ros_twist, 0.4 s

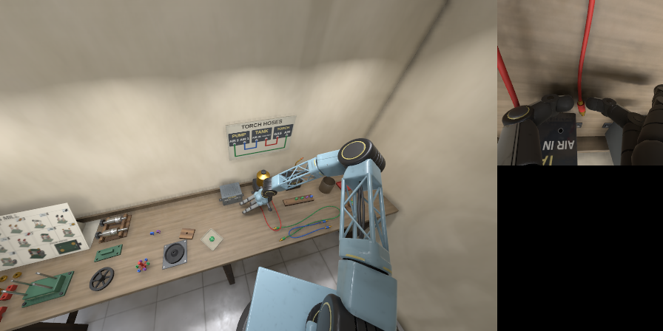R 649 322 816, 16 22 -96, -59 80 8, 18, tips 0 -22 158, 30 125 157, 0 19 160, -30 125 156. Base. Head 15 45. Camera 19 225 1829, 68 19 -71, 27 -96 0

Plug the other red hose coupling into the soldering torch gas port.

twist: {linear: {x: 0.000, y: 0.000, z: -0.019}, angular: {x: 0.00, y: 0.00, z: 0.00}}
gripper: {position: 0.018}
thumb: {thumb_x: 0.000, thumb_y: 0.000, thumb_z: 0.000}
index: {index_x: 0.000, index_y: 0.000, index_z: 0.000}
middle: {middle_x: 0.000, middle_y: 0.000, middle_z: 0.000}
ring: {ring_x: 0.000, ring_y: 0.000, ring_z: 0.000}
cmd_vel: {linear: {x: 0.000, y: 0.000}, angular: {z: 0.000}}
head: {pan: 0.00, tilt: 0.00}
